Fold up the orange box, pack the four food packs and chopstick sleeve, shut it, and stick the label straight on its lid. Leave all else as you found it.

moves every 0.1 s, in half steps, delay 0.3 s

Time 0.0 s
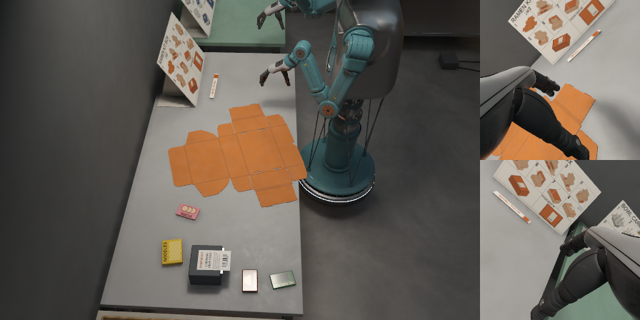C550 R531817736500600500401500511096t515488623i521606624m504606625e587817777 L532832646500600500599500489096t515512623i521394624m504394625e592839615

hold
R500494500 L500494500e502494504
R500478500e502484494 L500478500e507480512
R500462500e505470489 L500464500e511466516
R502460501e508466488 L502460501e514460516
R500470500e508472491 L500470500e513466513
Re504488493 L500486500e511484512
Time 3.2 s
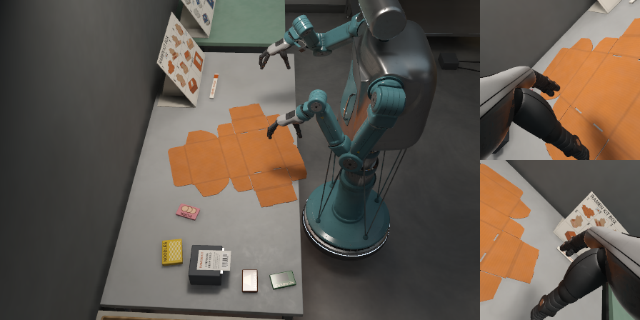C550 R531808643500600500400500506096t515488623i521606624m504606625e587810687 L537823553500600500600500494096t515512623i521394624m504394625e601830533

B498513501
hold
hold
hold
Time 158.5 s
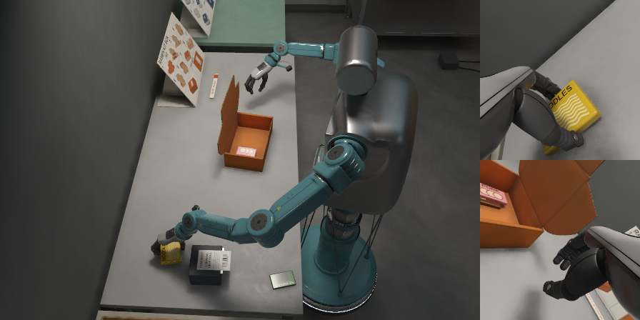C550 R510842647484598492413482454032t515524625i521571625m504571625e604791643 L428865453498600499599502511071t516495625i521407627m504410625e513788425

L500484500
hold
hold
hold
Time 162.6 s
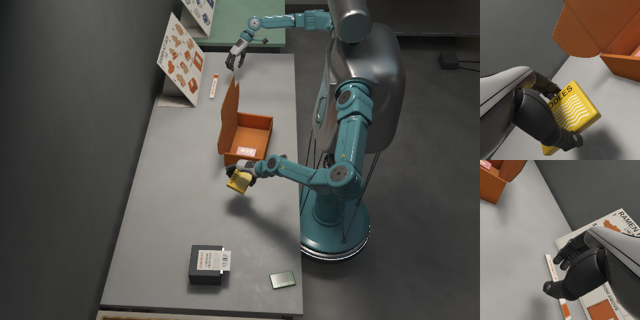C550 R485843692487598488426482435032t515524625i521571625m504571625e578791711 L494839514478597510588524459071t515495625i521407627m504410625e573766454

hold
hold
hold
hold
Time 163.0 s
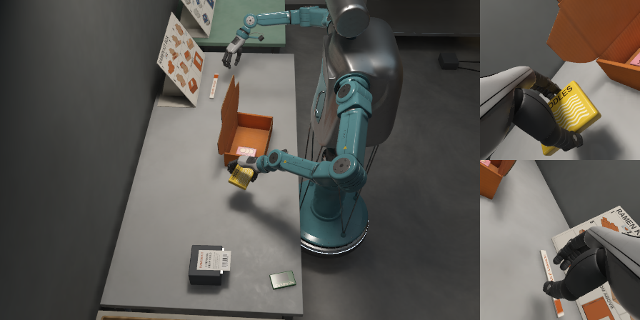C550 R482842695487598488428482433032t515524625i521571625m504571625e574791717 L495839518478597509589524462071t515495625i521407627m504410625e575766459

hold
L500500504
L494500532
L489500564
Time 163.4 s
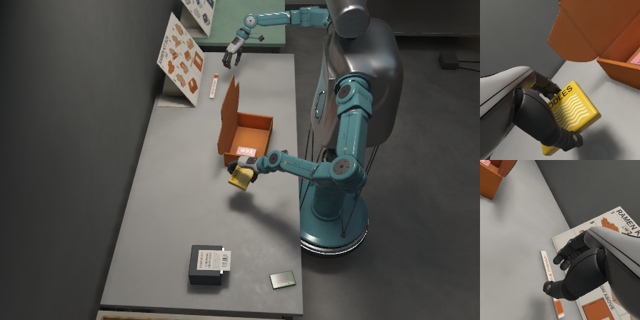C550 R482842695487598488428482433032t515524625i521571625m504571625e574791716 L495839518478597509589524461071t515495625i521407627m504410625e575766459

L495502589498496496500
L504502600497494493500
L511502605498492492500
L513504606498492492500
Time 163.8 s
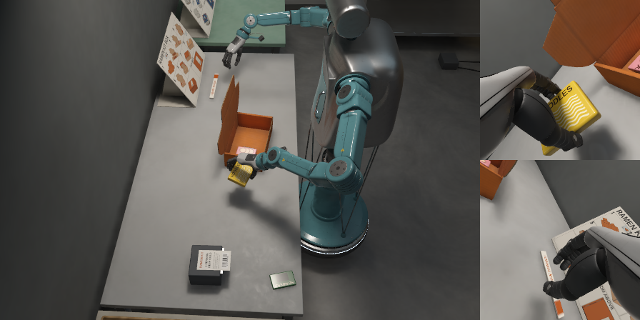C550 R482842695487598488428482433032t515524625i521571625m504571625e574791717 L494839522478597509589524461071t515495625i521407627m504410625e572770460

L514506607497492491500e429566566
L514506607497492491500e427562576
L513504606497492491500e430558586
L513504606498492492500e436556595
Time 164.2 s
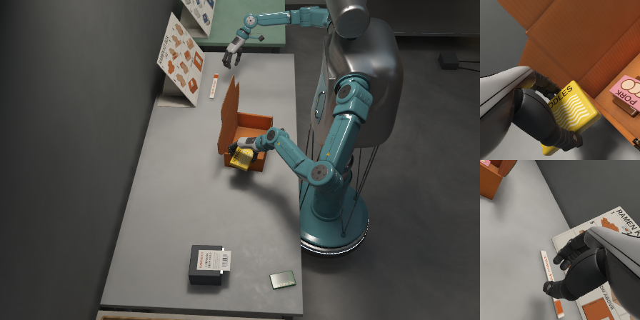C550 R482842695487598488428483433032t515524625i521571625m504571625e574791717 L496840545483598507592518466071t515495625i521407627m504410625e559784469

L513504606498492492500e444550602
L513506606497492491500e451544609
L513506606497492491500t500490500e458534613
L515510602498494492500e466528611
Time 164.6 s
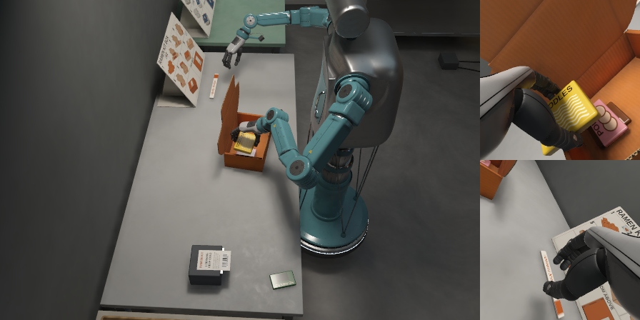C550 R482842695487598488428483433032t515524625i521571625m504571625e574791717 L499841568490599504595511471071t515495625i521407627m504410625e545797487

L511526586497494493500e482526593
L508548565498496496500e499526568
L505568537e515524536
L502580511e522524510
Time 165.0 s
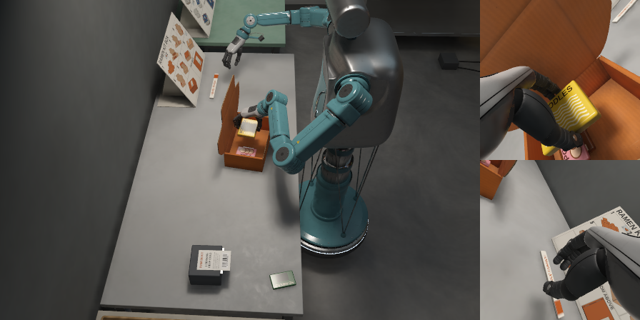C550 R482842695487598488428482433032t515524625i521571625m504571625e574791717 L502843589496600501597504477071t515495625i521407627m504410625e536804510

L500578500e522522500
L501570498
L500554500
L501538498
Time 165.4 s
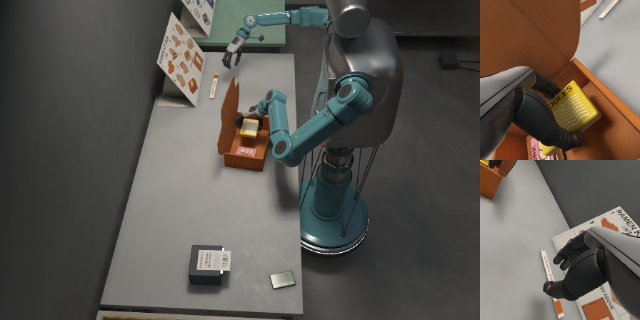C550 R482842695487598488428482433032t515524625i521571625m504571625e574791716 L503856599498600500598502478071t515495625i521407627m504410625e537809520

L501520498
hold
hold
L500502500t500492500m500508500
